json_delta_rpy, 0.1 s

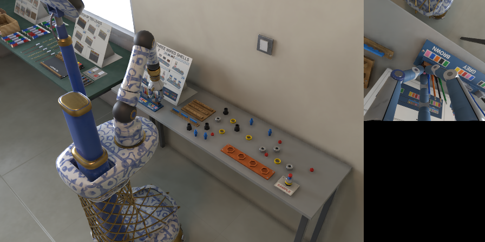R 427 199 830, 1 -3 -100, 1 100 -2, 4, tips 0 -10 146, 9 5 145, -9 5 146. Base. Camera -624 -1099 2099, 52 55 -66, 70 -72 -4

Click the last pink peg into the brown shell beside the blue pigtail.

{"arm": {"position": {"x": 0.0, "y": 0.1, "z": 1.6}, "grip": 0.05, "index": {"index_x": 0.1, "index_y": 1.0, "index_z": 0.6}}}
